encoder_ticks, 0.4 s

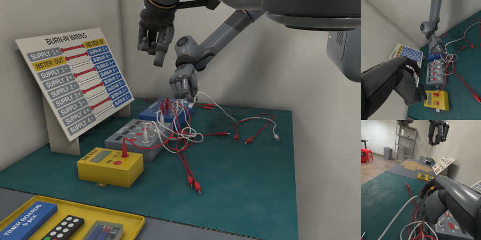R joints 69 69 -104 88 -13 53 90, 480 -139 132, -34 31 -89, 22 95 24, 0, tips 16 36 107, 25 58 110, 6 45 63, -13 42 57. L joints 51 79 -47 136 76 -51 8, 502 99 293, 17 -1 -99, -48 87 -9, 7, tips 17 -30 108, 25 -63 109, 6 -44 75, -13 -40 66. Torso joints 707. Base. Camera 252 762 424, 26 -90 -35, -96 -28 0
2837,2832,862,3044,1901,2653,3067,0,16,36,107,25,58,110,6,45,63,-13,42,57,2627,2948,1519,3593,2918,1468,2139,7,17,-30,108,25,-63,109,6,-44,75,-13,-40,66,707,0,0,2048

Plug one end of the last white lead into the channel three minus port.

2868,2794,837,3003,1946,2594,3247,0,19,45,102,24,47,103,6,45,63,-13,42,57,2627,2948,1519,3593,2918,1468,2139,7,17,-30,108,26,-63,109,6,-44,75,-13,-41,66,707,0,0,2048
